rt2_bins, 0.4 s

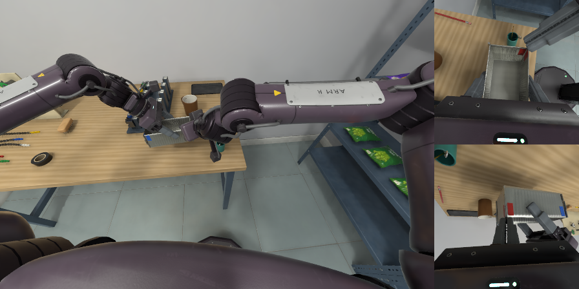R 485 144 189, 59 52 -62, -65 76 2, 2. L 501 215 156, 20 -58 -79, -95 -32 0, 70. Base. Head 7 51. Camera 131 12 541, 62 7 -78, 12 -99 0

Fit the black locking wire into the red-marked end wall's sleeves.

0 128 128 128 128 128 128 218 128 128 128 128 128 128 117 128 128 128 128 128
